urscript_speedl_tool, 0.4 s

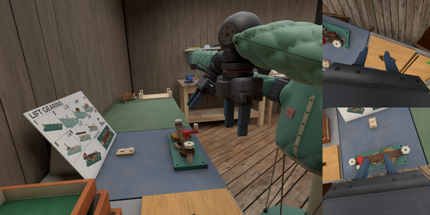R 113 180 700, -62 78 -3, -4 0 100, 43. L 170 164 395, 0 100 0, 16 0 -99, 46. Base. Camera 380, -2 25 97, 100 7 0

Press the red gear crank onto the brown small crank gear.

speedl(in_tool([0.005, 0.120, -0.099, 0.00, 0.00, 0.00]), a=5) # right
rq_move(156) # right
speedl(in_tool([0.000, 0.000, 0.000, 0.00, 0.00, 0.00]), a=5) # left
rq_move(148) # left
set_base([0.000, 0.000, 0.000])
